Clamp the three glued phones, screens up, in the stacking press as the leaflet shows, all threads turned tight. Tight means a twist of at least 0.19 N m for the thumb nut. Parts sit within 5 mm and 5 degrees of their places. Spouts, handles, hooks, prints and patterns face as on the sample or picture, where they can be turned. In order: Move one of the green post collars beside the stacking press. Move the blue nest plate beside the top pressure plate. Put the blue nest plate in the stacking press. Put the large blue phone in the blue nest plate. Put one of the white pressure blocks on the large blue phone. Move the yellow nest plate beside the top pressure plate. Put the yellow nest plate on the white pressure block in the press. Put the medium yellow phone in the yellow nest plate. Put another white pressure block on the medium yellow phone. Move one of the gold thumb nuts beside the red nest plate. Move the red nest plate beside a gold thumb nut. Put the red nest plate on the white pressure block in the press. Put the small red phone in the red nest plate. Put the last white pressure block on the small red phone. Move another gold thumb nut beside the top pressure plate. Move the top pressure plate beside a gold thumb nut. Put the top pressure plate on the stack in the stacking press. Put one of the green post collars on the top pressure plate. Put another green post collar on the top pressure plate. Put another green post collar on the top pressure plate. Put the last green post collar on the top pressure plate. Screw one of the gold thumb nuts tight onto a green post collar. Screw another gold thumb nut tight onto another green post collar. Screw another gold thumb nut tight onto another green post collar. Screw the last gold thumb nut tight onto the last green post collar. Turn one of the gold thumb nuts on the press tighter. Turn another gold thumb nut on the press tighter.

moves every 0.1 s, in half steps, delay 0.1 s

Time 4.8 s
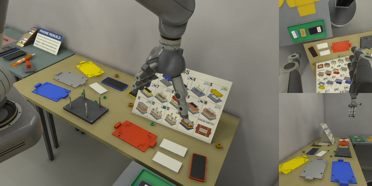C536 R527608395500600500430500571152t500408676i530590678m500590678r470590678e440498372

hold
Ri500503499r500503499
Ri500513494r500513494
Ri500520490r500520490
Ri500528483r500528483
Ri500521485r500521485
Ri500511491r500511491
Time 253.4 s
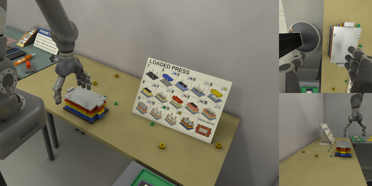C536 R434655460500600499552501585139t500418677i530591676m500580679r470591676e414500417

Ri500527484m500508499r500527484
Rt500494499
hold
Ri500502498r500502498
R500498500t500504500m500495500
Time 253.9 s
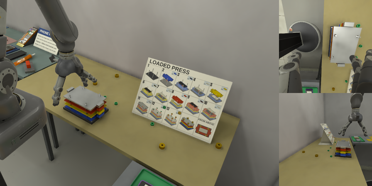C536 R434655460500600499552501585152t500407676i530624658m500591678r470624658e414500417

R500490500t500512500m500487500
R500482503t500512500m500488500
R496476512500504500500t500510500m500488500
R493478524500508500500t500508500m500488500
R487496540500512500500t500507500m500488500
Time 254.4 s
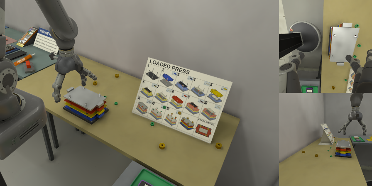C536 R434651462500600499554501584130t500421676i530624657m500575678r470624657e412498414

R484516555500514500500t500506499m500488500
R480530571500518500500t500507499m500488500
R477538582501524498500t500507499m500488500
R477544586501524498500t500508500m500488500
R477546586503524500500t500509500m500488499
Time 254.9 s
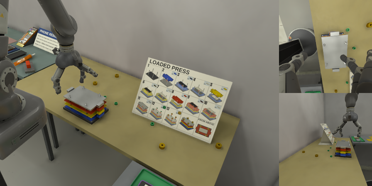C536 R429658479500600499568501573101t500431676i530624657m500556678r470624657e410507432

R482548590503524500500t500510500m500488493
R488550587503522500500t500510500m500488488
R498554584503518500500t500510500m500487484
R507558578504516498500t500510500m500489489
R523560565t500510499m500490494
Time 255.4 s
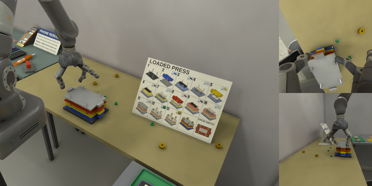C536 R426672503501600499582500558067t500444676i530624657m500535663r470624657e406524452

R535558551t500512491m500492498
R535558534504498501500t500512487
R528554519t500512484
R516540509503498500500t500511489m500498500
R505524503t500508494
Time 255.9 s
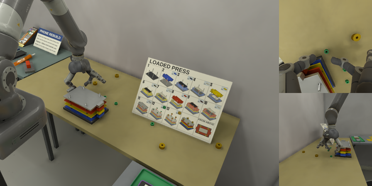C536 R433688514501600500583499556039t500463661i530624657m500525660r470625657e412538462

R502510501t500506498
Rt500505500
R501500498t500496502m500497499
Rt500503501m500500501
Rm500501500
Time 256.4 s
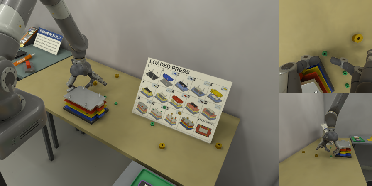C536 R433690514501600501582498557031t500469658i530624657m500523660r470624657e412538462

hold
R500502500
R500508500
R498516499
R498524499
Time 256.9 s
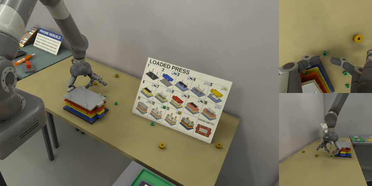C536 R433691514501600501582498557029t500473658i530624657m500525660r470624657e412539463

R500530500
R500526500
R501518498
R500508500
hold
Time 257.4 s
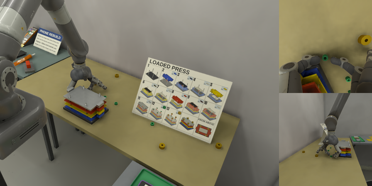C536 R433697514501600501582498557029t500473658i530624657m500525660r470624657e413544465

hold
hold
Rt500505499m500495500
hold
Rt500504500m500495500
Rt500503500m500495500
